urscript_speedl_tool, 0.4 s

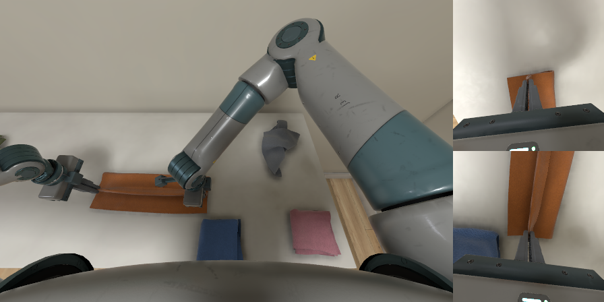R -88 620 241, 0 99 16, 5 -16 99, 4. L -486 621 259, 0 99 15, 3 -15 99, 4. Base. Head 0 55. Camera 1489, 0 82 57, 100 0 0

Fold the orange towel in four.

speedl(in_tool([-0.001, -0.023, 0.021, -0.01, 0.00, 0.00]), a=5) # right
rq_move(255) # right
speedl(in_tool([-0.002, -0.023, 0.018, -0.03, 0.01, -0.01]), a=5) # left
rq_move(255) # left
set_base([0.000, 0.000, 0.000])
set_head([0.00, 0.00])
